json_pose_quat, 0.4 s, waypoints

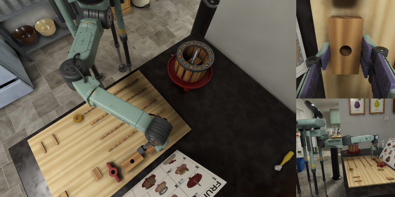R 856 -20 809, 0 0 -100, -99 -17 0, 46. Base. Camera 938 -102 1551, -36 19 -91, 46 89 0
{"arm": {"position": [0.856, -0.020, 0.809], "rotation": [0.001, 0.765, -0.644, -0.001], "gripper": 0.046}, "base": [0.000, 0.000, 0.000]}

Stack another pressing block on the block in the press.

{"arm": {"position": [0.830, 0.015, 0.866], "rotation": [0.000, 0.814, -0.580, -0.001], "gripper": 0.036}, "base": [-0.001, 0.000, 0.000]}
